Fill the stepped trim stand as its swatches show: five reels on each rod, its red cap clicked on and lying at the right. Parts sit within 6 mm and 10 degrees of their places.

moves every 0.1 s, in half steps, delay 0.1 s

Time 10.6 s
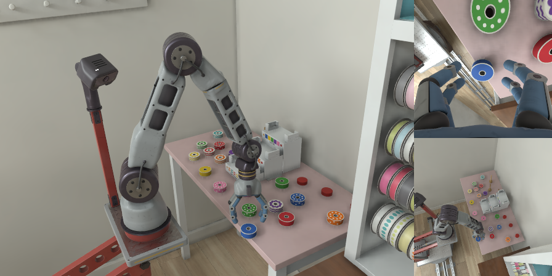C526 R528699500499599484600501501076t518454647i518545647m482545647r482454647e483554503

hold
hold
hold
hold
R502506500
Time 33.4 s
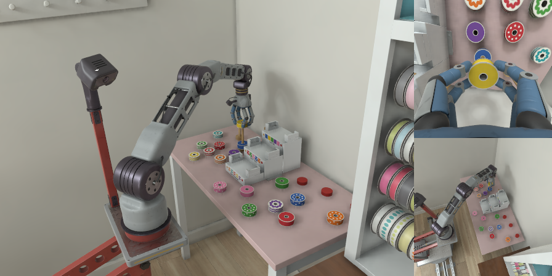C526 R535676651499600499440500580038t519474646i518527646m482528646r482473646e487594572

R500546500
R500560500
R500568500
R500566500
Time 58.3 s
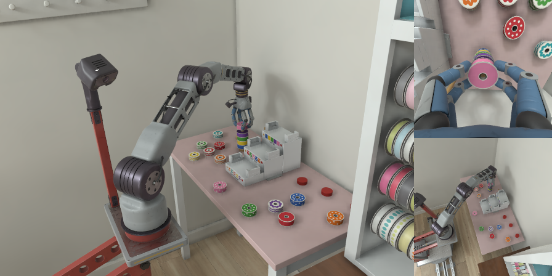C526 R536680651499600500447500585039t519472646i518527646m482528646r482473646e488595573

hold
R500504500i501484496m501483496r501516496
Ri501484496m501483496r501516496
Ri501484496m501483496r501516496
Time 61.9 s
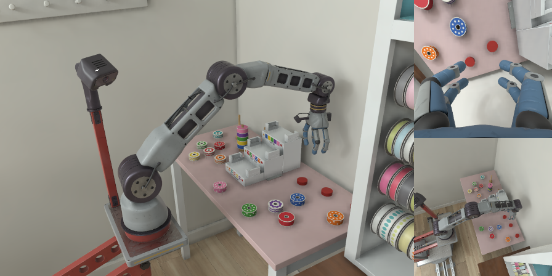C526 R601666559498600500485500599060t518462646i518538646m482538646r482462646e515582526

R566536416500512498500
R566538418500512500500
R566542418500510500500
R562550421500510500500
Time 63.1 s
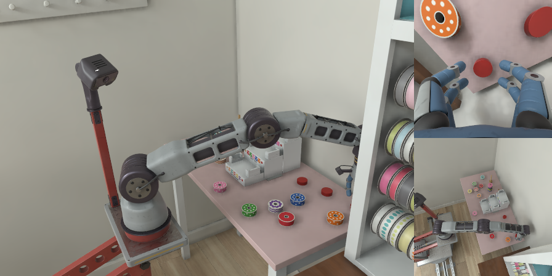C526 R631704522499600500505500600060t518462646i518538646m482538646r482462646e540618509

R500506502500500500500
hold
hold
R502514500t500502501i500499501m500498501r500502501
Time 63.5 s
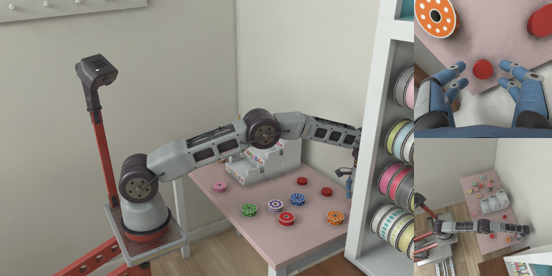C526 R631705522499600500505500600060t518462646i518538646m482538646r482462646e540619509

R502526500t500505501i500495501m500495501r500505501
R502528500t500508500i500492500m500491500r500508500
R500516500t500510500i500489500m500489500r500511500
R500508500t500511500i500488500m500488500r500512500
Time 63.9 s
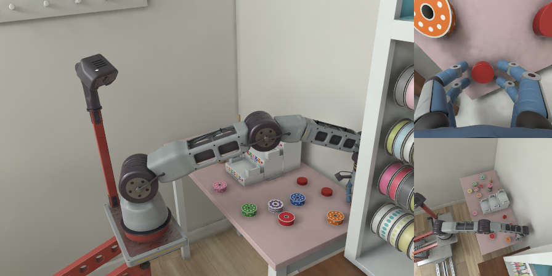C526 R631709522499600500505500600049t518468647i518532647m482532647r482468647e541621509

Rt500512500i500488500m500488500r500512500
Ri500492500m500492500r500508500
R500496500t500508498i500488497m500488497r500512497
R500480500t500517493i500475489m500474489r500525489
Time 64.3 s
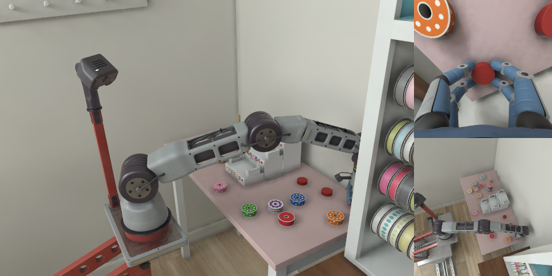C526 R631710522499600500505500600027t518479647i518522647m482522647r482478647e541621509

R496460504500502500500t500526487i500462479m500462479r500538479
R483438515500504500500t500526486i500463478m500462478r500538478
R466424530500506500500i500464480m500464480
R450424547500510500500r500536480
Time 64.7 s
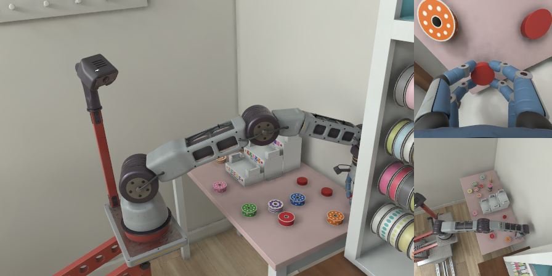C526 R629700524499600500507500600021t520482645i518519645m482517645r482482645e539616510

R437438557500512502500t498524488
R429450566500512502500
R427452566500512500500
R427454566500512500500
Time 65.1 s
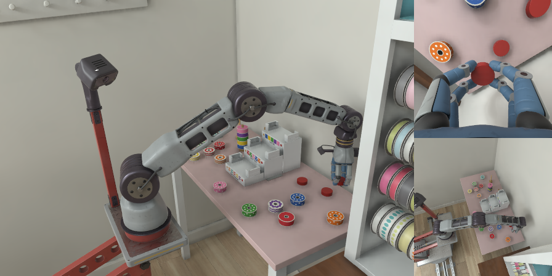C526 R616688536499600500515500599020t520482645i518519645m482518645r482482645e530597515

R427456566500514502500
R426458568500514502500
R426460568500514502500
R426460568500514500500
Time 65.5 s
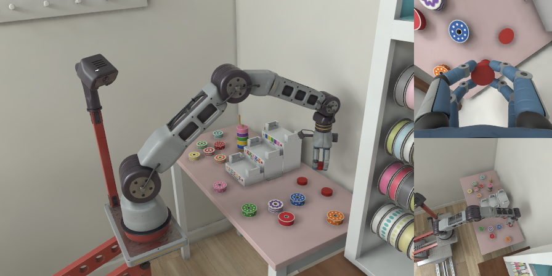C526 R598677552499600500526500596020t520482645i518519645m482518645r482482645e515581522

R426462568500514500500
R426462570500514500500
R426464570500512502500
R426464570500512502500
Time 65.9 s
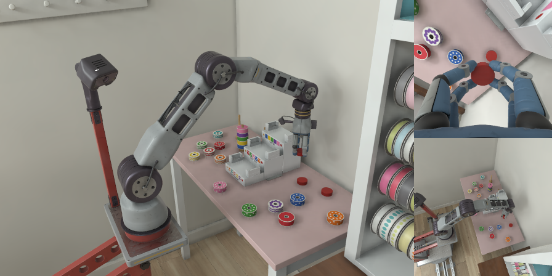C526 R585670565500600500535501594020t520482645i518519645m482518645r482482645e506574526

R426464568500512502500
R429468564500510500500
R437472557500508500500i501464480m501465480r501536480
R452480543500506500500i501464480m501465480r501536480
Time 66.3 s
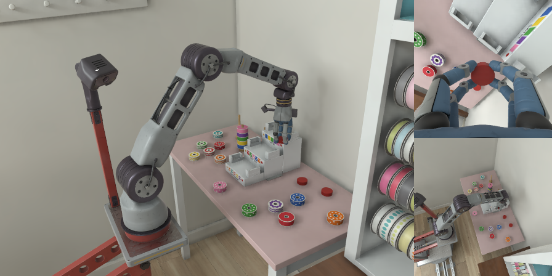C526 R568663580499600499543501590020t520482645i518519645m482518645r482482645e494567531

R469488528i501464480m501465480r501536480
R487494513502502502500i502464480m502465480r502536480
R496498504i502464480m502465480r502536480
Ri502464480m502465480r502536480
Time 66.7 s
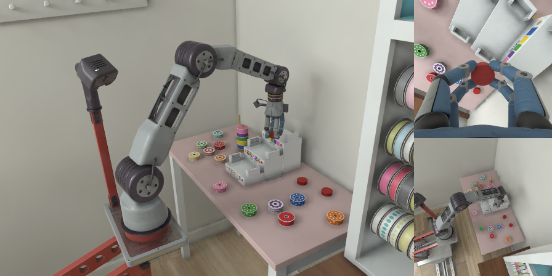C526 R564661584499600500544501590020t520482645i518519645m482518645r482482645e492565532

Ri502464480m502465480r502536480
Rt497524488i502464480m502465480r502536480 B500501500
Ri502464480m502465480r502536480 B500508500
Ri502464480m502465480r502536480 B500521500
Ri502464480m502465480r502536480 B500537500
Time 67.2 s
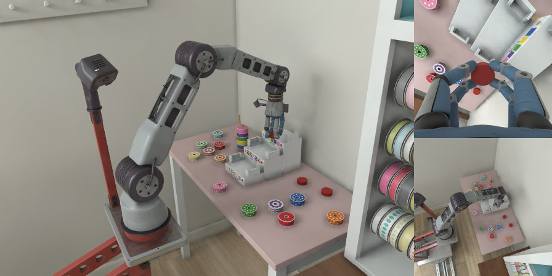C526 R563661585499600500544501590021t519482645i518519645m482518645r482482645e490566535

Ri502464480m502465480r502536480 B500550500
Ri502464480m502465480r502536480 B500557500
Ri502464480m502465480r502536480 B500560500
Ri502464480m502465480r502536480 B500558500
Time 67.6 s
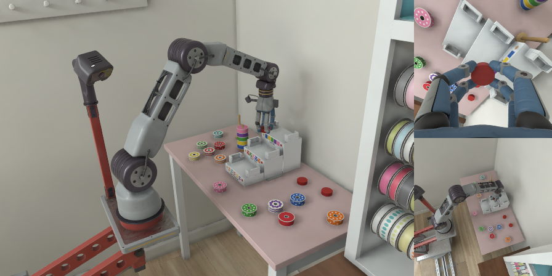C526 R555661601499600500544501590021t519482645i518519645m482518645r482482645e483566550

Ri502464480m502465480r502536480 B500552500
Ri502464480m502465480r502536480 B500540500
Ri502464480m502465480r502536480 B500526500
Ri502464480m502465480r502536480 B500511500
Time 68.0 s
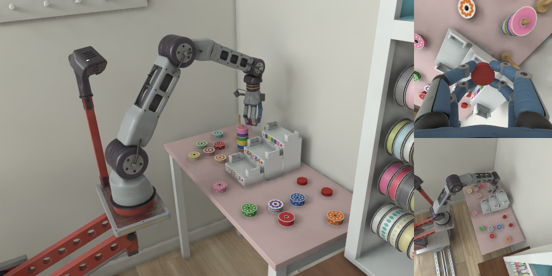C526 R544661622499600500544501590021t519482645i518519645m482518645r482482645e472566571

Ri503464480m503465480r503536480
Ri503464480m503465480r503536480
Ri503464480m503465480r503536480
Ri503464480m503465480r503536480
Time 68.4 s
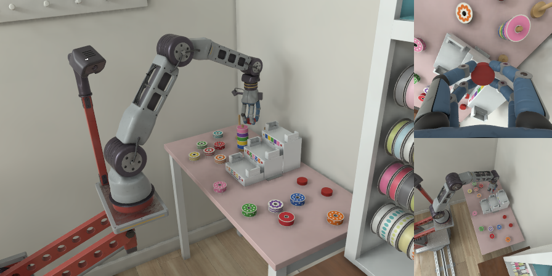C526 R544661623499600500544501590021t519482645i518519645m482518645r482482645e471566572

Ri503464480m503465480r503536480
Ri503464480m503465480r503536480
Ri503464480m503465480r503536480
Ri503464480m503465480r503536480
Ri503464480m503465480r503536480
Ri503464480m503465480r503536480
R498500508i503464479m503465480r503536480
R495502524500502500500i503464479m503465480r503536480
R489508547500504500500i503464480m503465480r503536480
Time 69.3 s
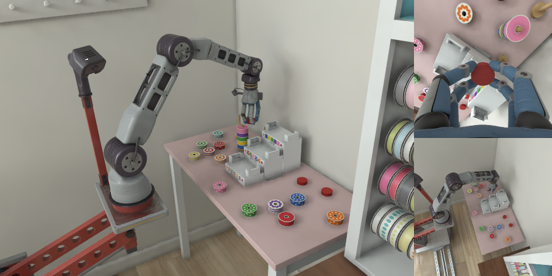C526 R543661624499600500544501590021t519482645i518519645m482518645r482482645e471566572

R482516571500508500500i503464480m503465480r503536480
R477522585500510500500i503464479m503465480r503536480
R477528589500512498500i503464479m503465480r503536480
R478530579500510498500i503464479m503465480r503536480
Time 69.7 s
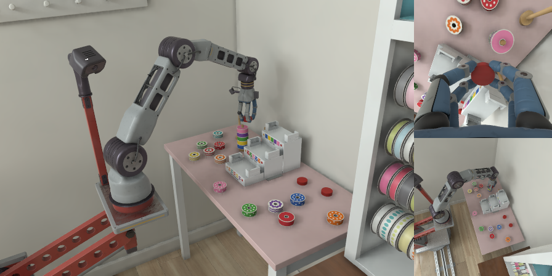C526 R539664639499600499550501587021t519482645i518519645m482518645r482482645e472571582

R481532565500508500500i503464479m503465480r503536480
R488530545500506500500i503464479m503465480r503536480
R493528524i503464479m503465480r503536480
R498520508i503464479m504465480r503536480
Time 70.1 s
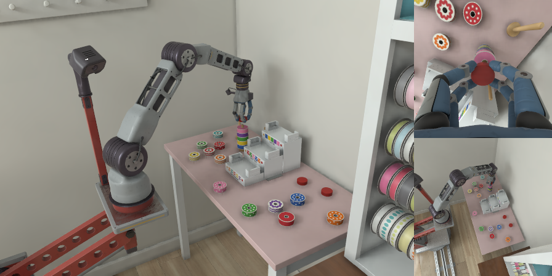C526 R536670651499600499554501584021t519482645i518519645m482518645r482482645e473576588

R500510500502500500500i504464479m504465480r504536480
Ri504464479m504465480r504536480
Ri504464479m504465480r504536480
Ri504464479m504465480r504536480
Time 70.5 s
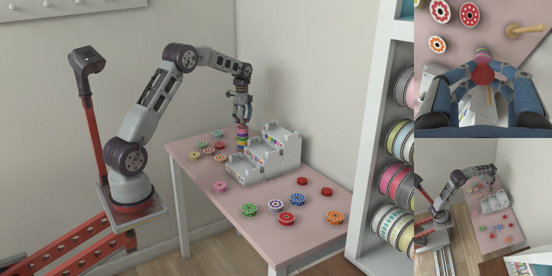C526 R536673652499600500555501584021t519482645i518519645m482518645r482482645e474577589

R500502500i504464479m504465480r504536480
R500506500i504464479m504465480r504536480
R498510500i504464479m504465480r504536480
R500512498i504464479m504465480r504536480
R500512500i504464479m504465480r504536480
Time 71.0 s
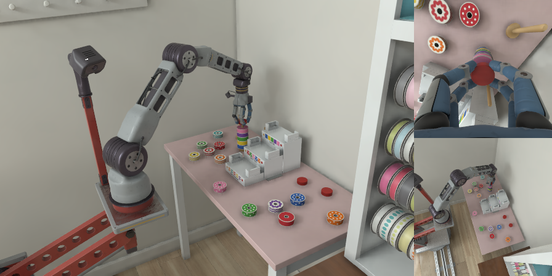C526 R536674652499600500555501584021t519482645i518519645m482518645r482482645e474577589

R500512500i504464479m504465480r504536480
R500512500i504464479m504465480r504536480
R500512500i504464479m504465480r504536480
R500512500i504464479m504465480r504536480
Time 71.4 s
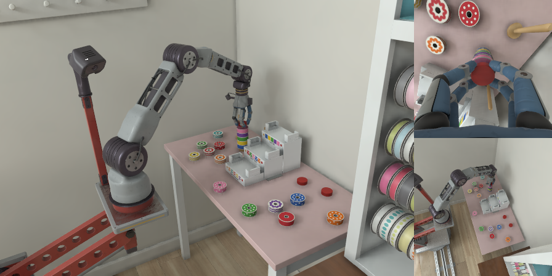C526 R536677651499600500555501584021t519482645i518519645m482518645r482482645e474578590

R500510500i504464479m504465480r504536480
R500512500i504464479m504465480r504536480
R500516500i504464480m504465480r504536480
R500518500i504464480m504465481r504536480
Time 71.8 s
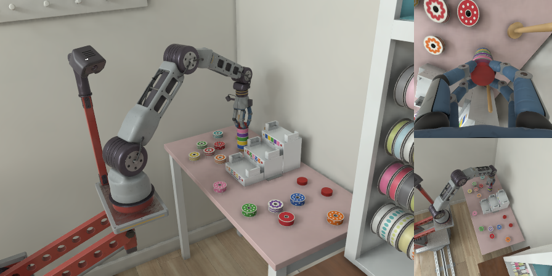C526 R536678652500600500555500584020t519482645i518518645m482518645r482482645e475578590

R500524498i504464480m504465481r504536480
R498528498i504464480m504465481r504536480
R498530498
R500500500
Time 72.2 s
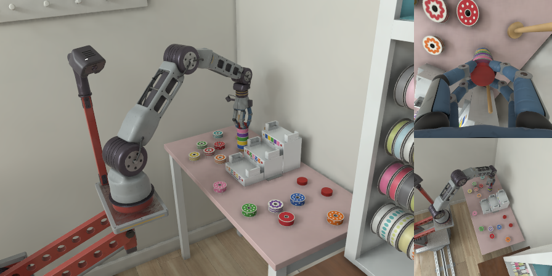C526 R536679652500600500555500584020t519482645i518518645m482518645r482482645e475578590

hold
hold
hold
hold
